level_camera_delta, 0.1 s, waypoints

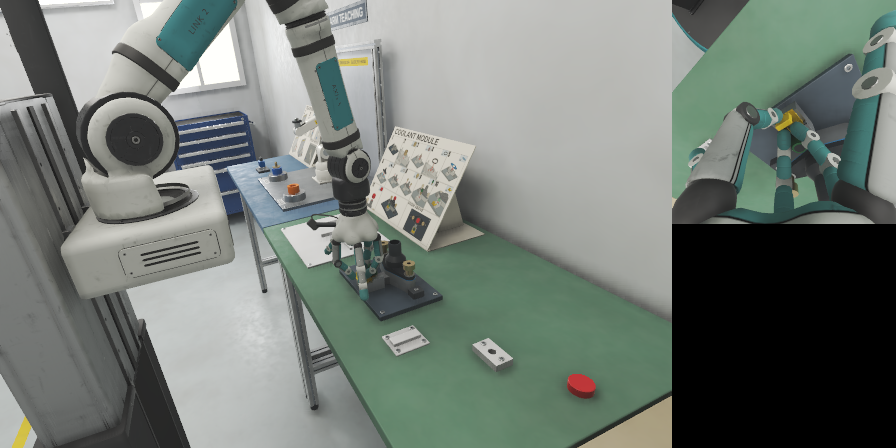R 3 461 779, 0 100 0, 94 0 35, 16, tips 0 -16 146, 112 -36 130, 9 13 146, -9 13 146, -110 -36 132. Base. Camera 515, -4 40 92, 99 11 0

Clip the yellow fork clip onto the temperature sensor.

R495485495500500500501t500500500i500500500m500500500r500499500l498499499 B500500500
